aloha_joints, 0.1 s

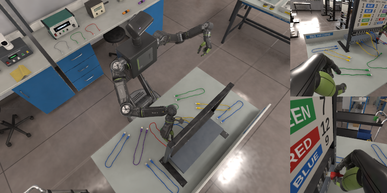R joints 71 31 -69 80 24 -104 141, 641 -284 202, 56 -3 -83, -6 -100 0, 0, tips 13 37 124, 19 59 127, 7 45 62, -11 43 56, -22 42 51. L joints -2 55 47 104 102 -102 11, 331 417 288, -11 -63 -77, -99 16 0, 14, tips 15 -27 124, 15 -67 126, 6 -43 74, -10 -41 66, -22 -40 59. Torso joints 449. Base. Camera 767 -560 1322, -39 31 -87, 69 72 -6
[-0.044, 0.952, 0.824, 1.813, 1.782, -1.777, 0.197, 0.14, 0.015, -0.027, 0.124, 0.015, -0.067, 0.126, 0.006, -0.043, 0.074, -0.010, -0.041, 0.066, -0.022, -0.040, 0.059, 1.244, 0.542, -1.210, 1.401, 0.412, -1.816, 2.457, 0.00, 0.013, 0.037, 0.124, 0.019, 0.059, 0.127, 0.007, 0.045, 0.062, -0.011, 0.043, 0.056, -0.022, 0.042, 0.051, 0.449, 0.000, 0.000, 0.000]

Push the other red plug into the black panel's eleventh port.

[-0.043, 0.953, 0.822, 1.810, 1.782, -1.776, 0.196, 0.15, 0.015, -0.026, 0.124, 0.015, -0.068, 0.126, 0.006, -0.043, 0.074, -0.010, -0.041, 0.066, -0.022, -0.040, 0.059, 1.245, 0.537, -1.211, 1.390, 0.410, -1.807, 2.455, 0.00, 0.018, 0.060, 0.114, 0.020, 0.033, 0.115, 0.007, 0.045, 0.062, -0.011, 0.043, 0.056, -0.021, 0.042, 0.051, 0.449, 0.000, 0.000, 0.000]
